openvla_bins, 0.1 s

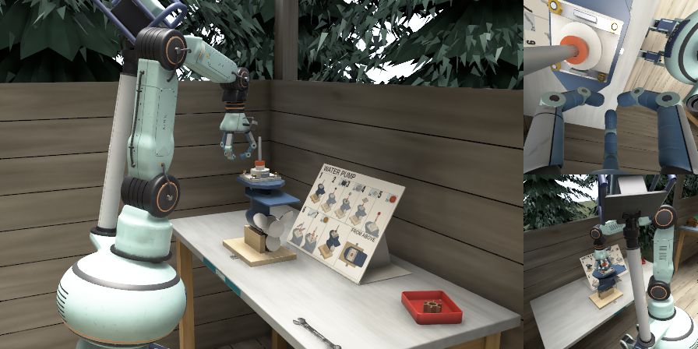R -83 -48 1708, 0 98 19, -98 4 -20, 21, tips 0 -19 132, 16 10 132, -16 9 133. Base. Camera 1313, 0 -98 -20

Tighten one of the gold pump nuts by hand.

133 128 131 128 120 126 39 128 128 128 128 128 128 128 128 128 128 128 128
